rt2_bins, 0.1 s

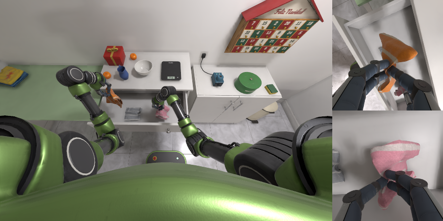R 496 58 893, 0 2 -100, 0 -100 -2, 0, tips 0 -8 144, 12 4 146, -12 5 146. L 495 367 1104, 3 1 -100, 88 -47 3, 0, tips 0 8 145, 12 -5 147, -12 -4 147. Base. Head 0 64. Camera 94 -3 1683, 43 0 -90, 0 -100 0

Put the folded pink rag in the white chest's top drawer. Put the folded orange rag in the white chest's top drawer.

0 128 148 115 123 129 128 255 128 128 128 128 128 128 128 128 128 128 129 128 128 128 128 255 128 128 128 128 128 128 128 128 128 128 128 128 128 128
